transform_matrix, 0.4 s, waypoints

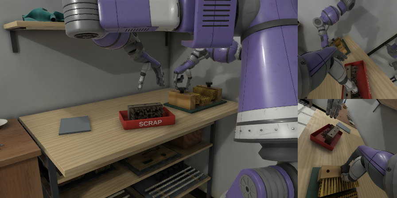R 531 118 912, 0 -1 -100, -4 100 -1, 21, tips 16 22 124, 15 71 125, 6 43 73, -10 40 65. L 314 301 973, 0 0 -100, -52 86 0, 96, tips 15 9 124, 21 -103 125, 4 -103 125, -12 -103 121. Base. Camera -598 416 1158, 96 -11 -26, -12 -99 -1
right matrix: -0.999 -0.037 -0.004 0.531 -0.037 0.999 -0.006 0.118 0.004 -0.006 -1.000 0.912; gripper: 0.021; thumb: 0.016 0.022 0.124; index: 0.015 0.071 0.125; middle: 0.006 0.043 0.073; ring: -0.010 0.040 0.065
left matrix: -0.855 -0.518 -0.001 0.314 -0.518 0.855 0.000 0.301 0.001 0.001 -1.000 0.973; gripper: 0.096; thumb: 0.015 0.009 0.124; index: 0.021 -0.103 0.125; middle: 0.004 -0.103 0.125; ring: -0.012 -0.103 0.121
base: 0.000 0.000 0.000

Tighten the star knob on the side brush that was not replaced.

right matrix: -0.999 -0.038 -0.003 0.531 -0.037 0.999 -0.005 0.118 0.003 -0.005 -1.000 0.909; gripper: 0.026; thumb: 0.015 0.018 0.124; index: 0.014 0.075 0.126; middle: 0.006 0.043 0.075; ring: -0.010 0.040 0.066
left matrix: -0.850 -0.527 -0.001 0.314 -0.527 0.850 0.012 0.301 -0.006 0.011 -1.000 0.973
